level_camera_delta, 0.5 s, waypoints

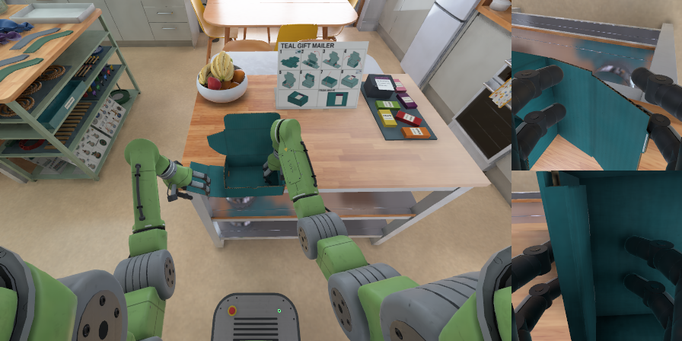R 88 712 464, -1 100 0, -100 -1 -2, 48, tips 18 -33 146, 18 31 146, -18 32 147, -18 -33 146. L -206 672 383, 38 92 8, -92 38 -3, 55, tips 19 36 146, 18 -35 146, -18 -36 146, -18 38 146. Base. Head 0 55. Camera 730, 0 82 57, 100 0 0

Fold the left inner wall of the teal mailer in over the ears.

R499508499499500499514t500501500i500513502m500509501r500500500 L576429505498499516501t500500500i500500500m500500500r500496501 B500500500 E501500
